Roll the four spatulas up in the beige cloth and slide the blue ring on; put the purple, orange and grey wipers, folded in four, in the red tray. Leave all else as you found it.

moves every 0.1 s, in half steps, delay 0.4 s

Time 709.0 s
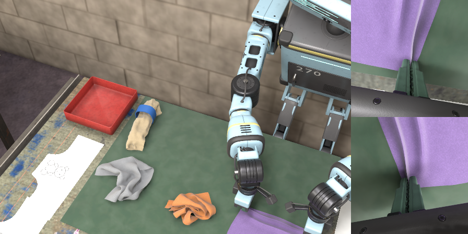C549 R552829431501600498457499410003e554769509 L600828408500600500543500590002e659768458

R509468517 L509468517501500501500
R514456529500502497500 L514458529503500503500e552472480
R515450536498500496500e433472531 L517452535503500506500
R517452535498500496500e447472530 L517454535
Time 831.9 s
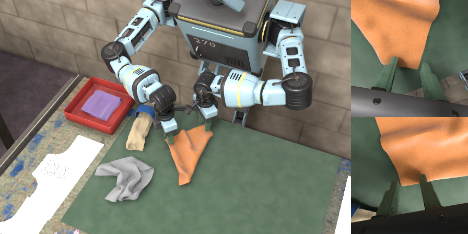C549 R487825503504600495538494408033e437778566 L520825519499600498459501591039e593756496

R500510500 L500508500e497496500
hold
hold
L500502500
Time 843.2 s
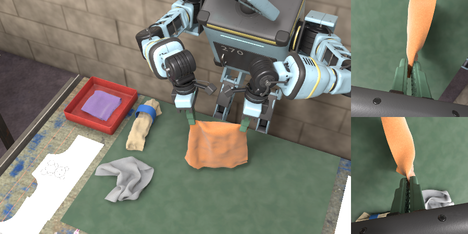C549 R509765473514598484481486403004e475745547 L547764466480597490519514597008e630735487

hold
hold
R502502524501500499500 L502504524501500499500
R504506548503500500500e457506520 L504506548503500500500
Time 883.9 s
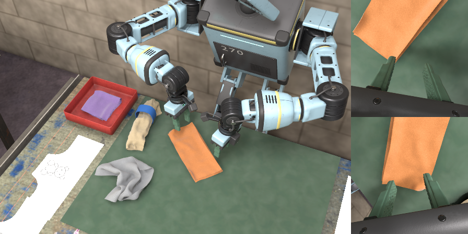C549 R500812509508599491437498422047e444759571 L533811480489599505563503578047e617754483

R491506475500470500500 L492504517501468499500
R501512479499470501500 L482512516500470500504
R506516481500468500500 L481516515500470500500
R506512479499468501504 L479512513500468500500
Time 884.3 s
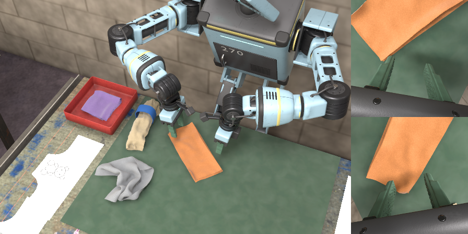C549 R495812502512599495462500408049e445760570 L534812485487599504538501592050e618753483

R508512480499470501500 L479512513500468497500
R508514480500470500500 L481514515500470497504
R506514479500468500500 L481514515500470500500
R506514479499468501504 L479512513500468500500e473494505
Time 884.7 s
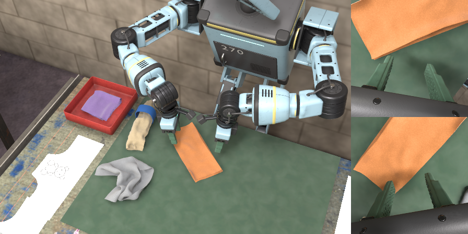C549 R494815497514599498485500401052e448761566 L531814489487599502515500599054e615753484

R506512479499470501500 L479512513500468500500e473496505
R505512480499470501500 L481512515499470499504e473504505
R506512479499468501500 L481512515499470499500e472502507
R506512481499470501500 L481512512500470500500e475500507
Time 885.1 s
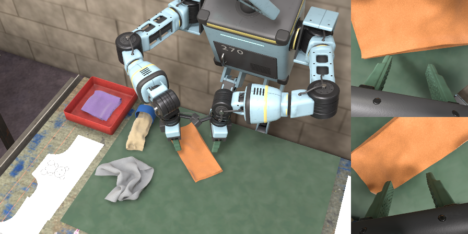C549 R496818493513599502510501400056e453763561 L526817492487599499490500600058e610753484

R504508490500482500500 L488508507500482500500
R500502497500496500503
hold
R500500500 L500500500500500500500
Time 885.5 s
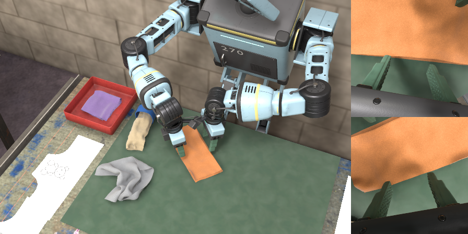C549 R497820488512599504533500406060e458765556 L522820495489599496467500594062e604753486

L500500500
hold
hold
R504510501500500500495 L500508500500500500496
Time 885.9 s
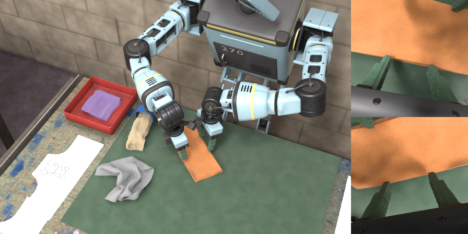C549 R498821487511599505541500409063e460765555 L520821496489599495459500591062e602753486

R509520503499500501491 L499518499501500499492
R509524503 L499522499
R506520503499500501500e501502499 L499520499501500499500
R504516501 L499514499
R501510501 L499510499
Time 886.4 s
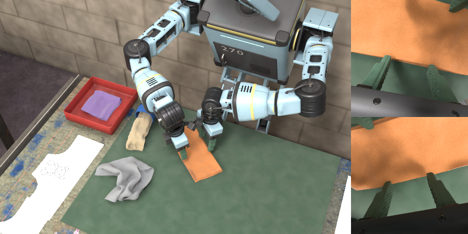C549 R499823487511599505540500409054e460766555 L520822496489599495459500591062e601753486

R500510500 L500508500
R499508499 L500510500
R500510500 L500512500
R500508500 L500514497499500499500
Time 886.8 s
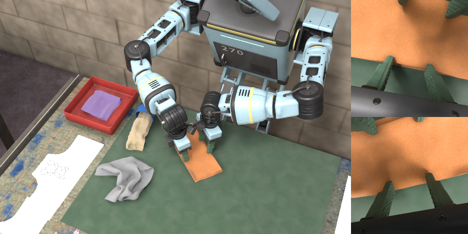C549 R500826487510599504541500409054e460767555 L520825496490599496459500591054e600756486

R500504500
hold
hold
R500504500500500500497 L500502500500500500496
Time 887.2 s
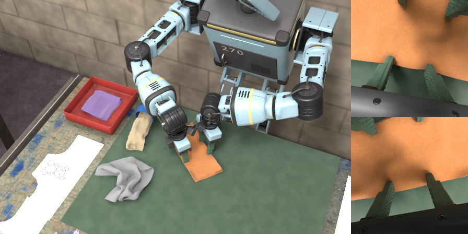C549 R500829487510599504541500409054e460768555 L520828496490599496459499591054e600757486

hold
hold
hold
R500504500500500500496 L500502500500500500497
hold
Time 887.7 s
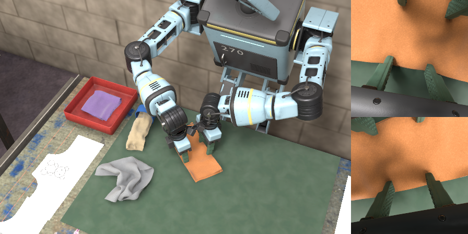C549 R500829487510599504541500409051e460768554 L520828496491599496459500591050e600757486

hold
hold
R500504500500500500497 L500502500503500500497
hold
